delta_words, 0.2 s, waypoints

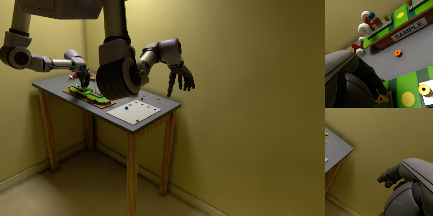R 91 342 916, 0 100 0, 57 0 82, 96, tips 15 -12 123, 26 105 124, 5 106 125, -16 106 122, -40 102 103. L -443 500 1297, -11 99 2, -23 -1 -97, 12, tips 16 -33 124, 22 -59 125, 5 -61 125, -12 -41 58, -27 -38 53. Base. Camera 1348, 4 43 90, 100 -8 0

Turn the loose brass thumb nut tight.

R right 0 tipaway 0 L right 1 away 1 tipaway 1 ccw 20 tipleft 1 close 1t500500500i500501500m500501500r500500500l500500500 B500500500
